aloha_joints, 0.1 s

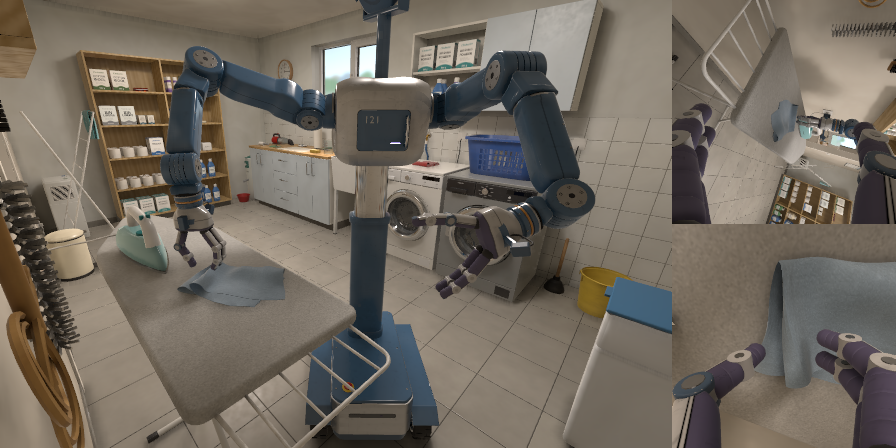R joints 138 60 98 -64 -43 -74, 455 -480 939, 0 4 -100, 14 99 4, 47, tips 0 -26 146, 12 38 147, -12 38 147. L joints 109 3 67 73 -71 43, 651 37 1052, 5 -91 -40, 1 -40 92, 126, tips 0 76 146, 12 -74 147, -12 -74 147. Torso joints 838. Camera 1152 -136 1296, -94 -1 -34, -1 100 0
[1.903, 0.054, 1.178, 1.283, -1.245, 0.744, 1.00, 0.000, 0.076, 0.146, 0.012, -0.074, 0.147, -0.012, -0.074, 0.147, 2.415, 1.053, 1.719, -1.122, -0.749, -1.289, 0.37, 0.000, -0.026, 0.146, 0.012, 0.038, 0.147, -0.012, 0.038, 0.147, 0.838]

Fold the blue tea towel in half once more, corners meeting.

[1.902, 0.054, 1.175, 1.283, -1.245, 0.746, 1.00, 0.000, 0.075, 0.145, 0.012, -0.073, 0.147, -0.012, -0.073, 0.147, 2.380, 1.040, 1.719, -1.118, -0.712, -1.283, 0.37, 0.000, -0.026, 0.146, 0.012, 0.039, 0.147, -0.012, 0.037, 0.147, 0.838]
